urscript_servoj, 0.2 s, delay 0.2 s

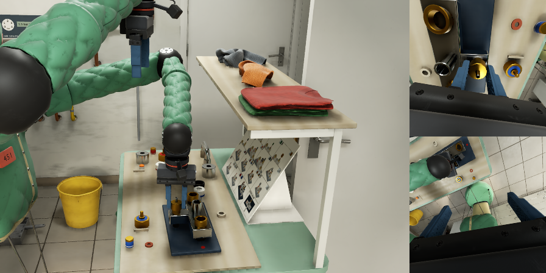R joints 127 40 -83 113 129 -105 80, 538 -98 1376, 0 0 -100, 0 -100 0, 110. L joints 104 35 -107 122 94 -76 -4, 614 39 939, 0 0 -100, -100 -1 0, 33. Torso joints 619. Camera 712 -1147 1593, -2 94 -35, 100 3 3
servoj([2.2203, 0.6966, -1.4496, 1.9749, 2.2546, -1.8342, 1.4039]) # right
rq_move(0) # right
servoj([1.8136, 0.6063, -1.8724, 2.1293, 1.6489, -1.3238, -0.0729]) # left
rq_move(179) # left
set_torso([0.619])

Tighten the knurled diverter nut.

servoj([2.2213, 0.6956, -1.4492, 1.9720, 2.2557, -1.8360, 1.4029]) # right
servoj([1.7987, 0.6111, -1.8533, 2.1332, 1.6364, -1.3428, -1.0004]) # left
rq_move(202) # left
set_torso([0.617])
